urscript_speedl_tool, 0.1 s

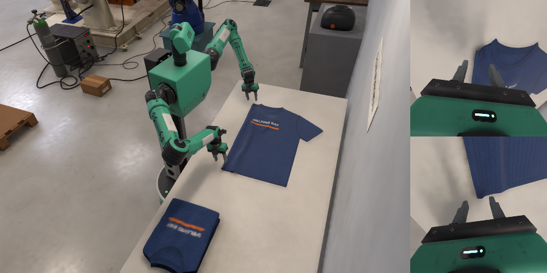R 2 1354 1228, 18 98 -8, 89 -20 -40, 50. L 247 1353 1801, 17 98 -8, 89 -19 -41, 50. Base. Camera 1429, -5 69 73, 100 7 0

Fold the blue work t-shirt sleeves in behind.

speedl(in_tool([0.002, 0.042, -0.047, 0.26, 0.03, 0.00]), a=5) # right
rq_move(139) # right
speedl(in_tool([0.006, 0.042, -0.044, 0.23, 0.01, 0.00]), a=5) # left
rq_move(138) # left
set_base([0.000, 0.000, 0.00])
